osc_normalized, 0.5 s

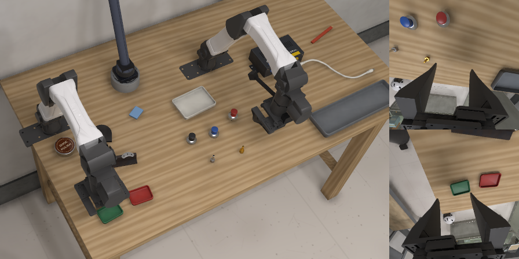R 397 -295 121, 1 4 -100, -1 100 4, 69. L 398 295 113, -5 0 -100, 2 100 0, 75. Camera 1123 -580 1583, -44 36 -82, 51 85 10

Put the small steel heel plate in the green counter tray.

[-0.129, 0.102, -0.029, -0.009, 0.005, 0.327, -0.46, 0.000, 0.000, 0.000, 0.000, 0.000, 0.000, -1.00]
